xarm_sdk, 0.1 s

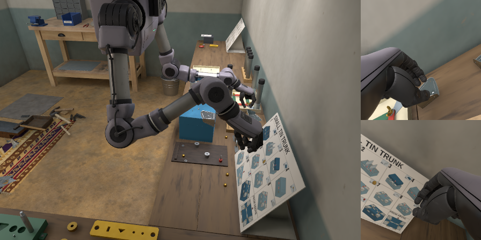R 463 -364 1122, 6 -1 -100, 99 -9 6, 6, tips 15 36 124, 21 58 125, 5 57 126, -11 40 66, -27 38 59. L 560 308 898, 17 -7 -98, -98 -5 -17, 17, tips 15 -31 125, 22 -63 125, 5 -63 125, -11 -40 66, -27 -38 59. Base. Camera 336 -997 1623, -11 83 -55, 99 13 0
right.set_servo_cartesian([463.3, -363.5, 1121.5, 176.7, 0.0, 85.0])
right.set_gripper_position(55)
right.move_thumb(15.3, 36.3, 124.5)
right.move_index(21.4, 57.8, 125.0)
right.move_middle(5.0, 57.2, 125.5)
right.move_ring(-11.3, 39.8, 65.8)
right.move_little(-27.1, 37.9, 59.1)
left.set_servo_cartesian([560.3, 307.6, 898.1, -170.2, -4.5, -87.6])
left.set_gripper_position(149)
left.move_thumb(15.1, -31.2, 124.6)
left.move_index(21.9, -63.1, 125.4)
left.move_middle(5.0, -62.8, 125.3)
left.move_ring(-11.3, -40.4, 65.5)
left.move_little(-27.1, -37.8, 59.0)
base.move(0.0, 0.0, 0.0)

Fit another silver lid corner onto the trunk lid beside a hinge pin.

right.set_servo_cartesian([463.3, -363.4, 1121.5, 176.7, 0.0, 85.0])
right.move_thumb(15.4, 36.1, 124.5)
right.move_index(21.3, 57.8, 124.9)
right.move_ring(-11.5, 39.9, 65.5)
right.move_little(-27.5, 38.2, 59.1)
left.set_servo_cartesian([566.5, 329.7, 873.2, -172.4, -0.7, -79.3])
left.move_thumb(15.1, -30.9, 124.8)
left.move_index(22.0, -63.2, 124.8)
left.move_middle(5.0, -63.1, 125.4)
left.move_ring(-11.6, -40.7, 65.3)
left.move_little(-27.2, -38.0, 58.8)
base.move(-0.1, 0.0, 0.0)
